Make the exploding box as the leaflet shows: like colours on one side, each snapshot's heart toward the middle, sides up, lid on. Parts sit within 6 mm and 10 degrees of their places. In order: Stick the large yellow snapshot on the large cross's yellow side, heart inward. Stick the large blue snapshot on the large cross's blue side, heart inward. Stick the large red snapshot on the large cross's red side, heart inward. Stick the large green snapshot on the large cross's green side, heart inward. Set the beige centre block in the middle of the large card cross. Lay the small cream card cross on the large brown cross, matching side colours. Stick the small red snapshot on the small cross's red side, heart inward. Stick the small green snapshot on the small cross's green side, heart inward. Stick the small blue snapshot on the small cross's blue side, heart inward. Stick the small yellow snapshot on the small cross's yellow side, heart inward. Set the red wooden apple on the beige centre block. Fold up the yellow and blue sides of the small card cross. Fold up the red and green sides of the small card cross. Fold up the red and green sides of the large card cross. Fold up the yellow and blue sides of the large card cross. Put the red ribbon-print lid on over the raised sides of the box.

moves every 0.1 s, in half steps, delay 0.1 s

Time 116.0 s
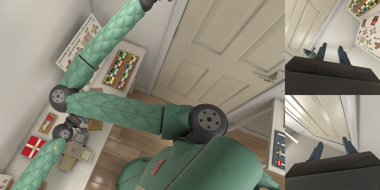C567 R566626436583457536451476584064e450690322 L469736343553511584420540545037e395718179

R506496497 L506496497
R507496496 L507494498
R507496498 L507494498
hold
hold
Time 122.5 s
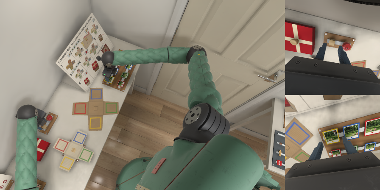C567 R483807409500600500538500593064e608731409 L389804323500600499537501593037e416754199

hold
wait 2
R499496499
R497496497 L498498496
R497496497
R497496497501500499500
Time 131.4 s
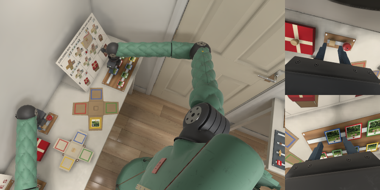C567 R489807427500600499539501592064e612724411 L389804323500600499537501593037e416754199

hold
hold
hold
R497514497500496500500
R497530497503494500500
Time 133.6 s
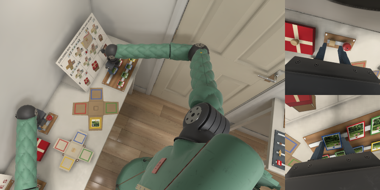C567 R486808422500600500550500587055e610728410 L389804323500600499537501593037e416754199

R437486390500566500500
R436494388500564500500
R438500391500562500500
R444512396500564500500
R453524410500564500500e435574449
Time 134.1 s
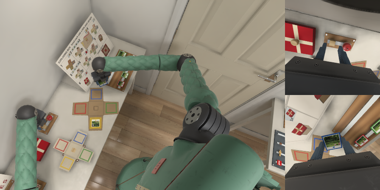C567 R469805395500600500590500543055e595746402 L389805323500600499537501593037e416754199

R469536437500550500500
R487536471501532501500
R498522490
R501506496500504500500
hold
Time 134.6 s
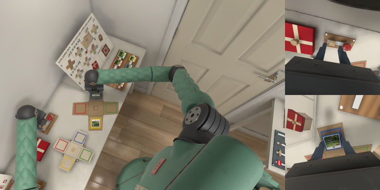C567 R461813382500600500600500506055e587759393 L389804323500600499537501593037e416754199

hold
R500508497
R500518497
R501520499
R501516499
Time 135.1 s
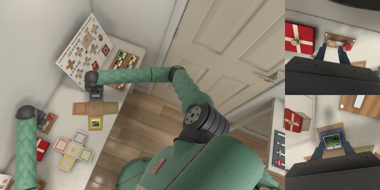C567 R461816381500600500600500506055e587760392 L389804323500600499537501593037e416754199

R501510499
R501506499
hold
R500498497500500500507
hold
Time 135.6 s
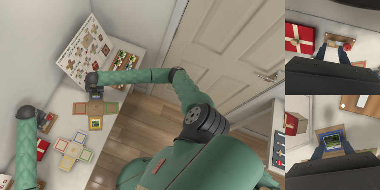C567 R461819382500600500600500506055e587761391 L389804323500600499537501593037e416754199

hold
hold
R501496499
R501490499
R501484499
R500484497
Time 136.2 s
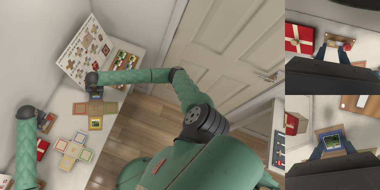C567 R461819382500600500600500506062e587761391 L389804323500600499537501593037e416754199

R500488497500500500474
R501494496
R503500497
R501506499
R501510499
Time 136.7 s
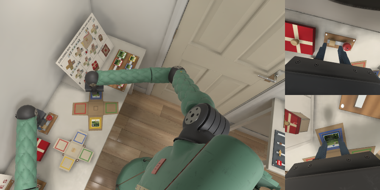C567 R461817382500600500600500506036e587761391 L389804323500600499537501593037e416754199

R500510497
R500508497
hold
hold
R501482499500496500500
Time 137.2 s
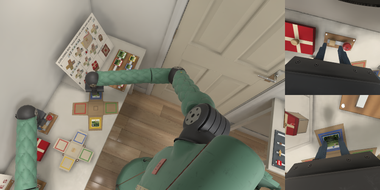C567 R461819382500600500600500506036e587761391 L389804323500600500537501593037e416754199

R506458506500488500500
R521440536501468501500
R540442568500448500500
R554460594500442500500
R559482606500444500528e545426549
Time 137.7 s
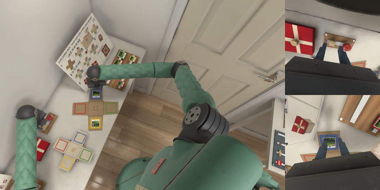C567 R466809390500600500596500529036e592752398 L389805323500600499537501593037e416754199

R559494609500446500500
R557496611500448500500
R559496609500448500500
R562494612500448500500
R560494608500450500500
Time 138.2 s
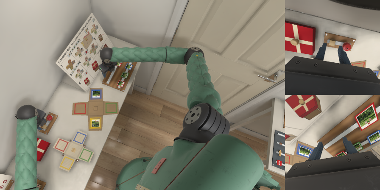C567 R484807422500600500566500575064e610729410 L389804323500600499537501593037e416754199

R554496599501452499500
R541496576503462500500
R528496549501476501500
R516496524500488500500
hold
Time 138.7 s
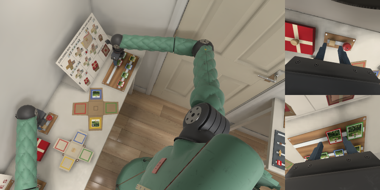C567 R495807443500600500538500593064e615721412 L389804323500600499537501593037e416754199

hold
hold
R499512499
R497530500
R497536497
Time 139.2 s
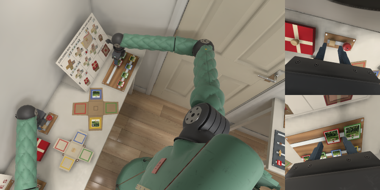C567 R496808444500600500536500593064e615721412 L389804323500600499537501593037e416754199

R498530496
R501518499503500500500
R501508499
hold
hold
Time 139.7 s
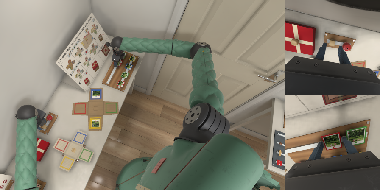C567 R495816444500600501536499593064e613725410 L389804323500600499537501593037e416754199

R500498497500500500488
hold
hold
hold
hold
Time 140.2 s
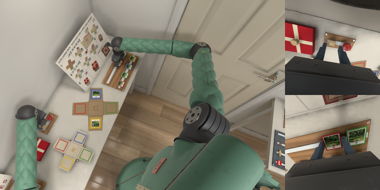C567 R495816444500600500536500593055e613725410 L389804323500600499537501593037e416754199

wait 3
R501474496500498500500
R497452489500496500500
R478442459500492500500
R457450426500488500500
R442468405500486500500
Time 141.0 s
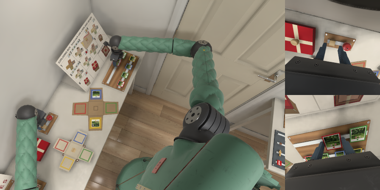C567 R491807438500600500532500595055e613723411 L389804323500600499537501593037e416754199

R437486395500488500500e442542491
R436496391500488500500
R436496394500488500500
R437496395500488500500
R437496392500488500500
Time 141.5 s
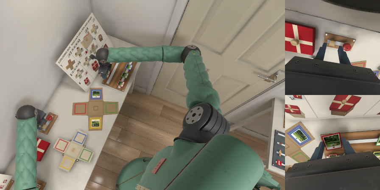C567 R473805411500600500520500598055e601732410 L389805323500600499537501593037e416754199

R437498390500488500500
R437498392500488500500
R435498391500488500500
R436496394499488501500
R437498392499488501500
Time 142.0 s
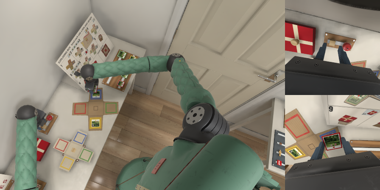C567 R453805379500600500508500600055e578748402 L389804323500600499537501593037e416754199

R438500394500488500500
R441512397500486500500
R447524413501486501500
R466536443501490501500e446522470
R487536471500494500500
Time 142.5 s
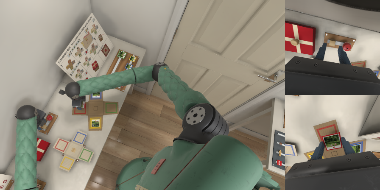C567 R438809357500600500497500600055e561756394 L389804323500600499537501593037e416754199

R498522493
hold
hold
R500496497
R498498496
